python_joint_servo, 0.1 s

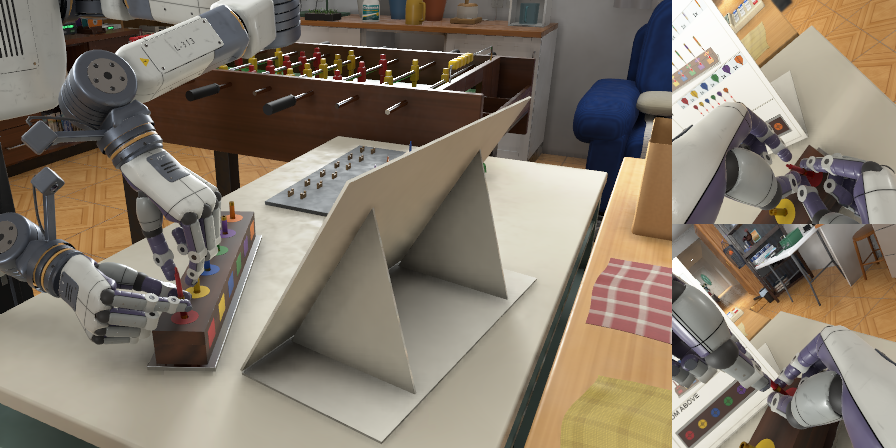R joints 1 12 -36 109 -36 -36 128, 548 -14 72, 62 74 -27, 77 -64 0, 0, tips 16 37 124, 16 55 126, 7 44 67, -10 42 59, -21 41 54. L joints 86 15 -101 100 46 -86 104, 551 -8 110, 1 -1 -100, -98 -22 -1, 4, tips 15 -33 124, 16 -61 125, 6 -43 74, -10 -40 66, -21 -39 60. Torso joints 656. Base. Camera 1098 -397 448, -58 71 -40, 78 63 0
right.servo_j([0.024, 0.217, -0.620, 1.898, -0.631, -0.632, 2.232])
right.gripper.move(0.000)
right.move_thumb(0.016, 0.037, 0.124)
right.move_index(0.016, 0.055, 0.126)
right.move_middle(0.007, 0.044, 0.067)
right.move_ring(-0.010, 0.042, 0.059)
right.move_little(-0.021, 0.041, 0.054)
left.servo_j([1.499, 0.270, -1.766, 1.753, 0.811, -1.495, 1.813])
left.gripper.move(0.004)
left.move_thumb(0.015, -0.033, 0.124)
left.move_index(0.016, -0.061, 0.125)
left.move_middle(0.006, -0.043, 0.074)
left.move_ring(-0.010, -0.040, 0.066)
left.move_little(-0.021, -0.039, 0.060)
torso.move(0.656)
base.move(0.000, 0.000, 0.000)

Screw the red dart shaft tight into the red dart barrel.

right.servo_j([0.025, 0.219, -0.620, 1.902, -0.627, -0.635, 2.230])
right.gripper.move(0.001)
right.move_thumb(0.016, 0.041, 0.123)
right.move_index(0.017, 0.049, 0.124)
right.move_little(-0.021, 0.041, 0.053)
left.servo_j([1.456, 0.124, -1.708, 1.574, 0.919, -1.795, 2.157])
left.move_thumb(0.015, -0.034, 0.124)
left.move_index(0.016, -0.060, 0.126)
left.move_little(-0.021, -0.039, 0.059)
torso.move(0.655)
